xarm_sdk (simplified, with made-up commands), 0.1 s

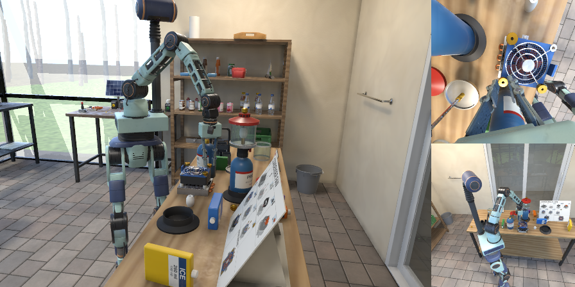R 464 272 123, 0 0 -100, -7 -100 0, 24. Base. Camera 1715 -202 573, -90 36 -26, 37 93 3
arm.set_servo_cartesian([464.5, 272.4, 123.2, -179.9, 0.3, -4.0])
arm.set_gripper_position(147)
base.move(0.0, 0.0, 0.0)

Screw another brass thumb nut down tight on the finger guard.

arm.set_servo_cartesian([463.4, 272.3, 123.2, -180.3, -0.2, -15.6])
arm.set_gripper_position(81)
base.move(0.0, -0.1, 0.0)
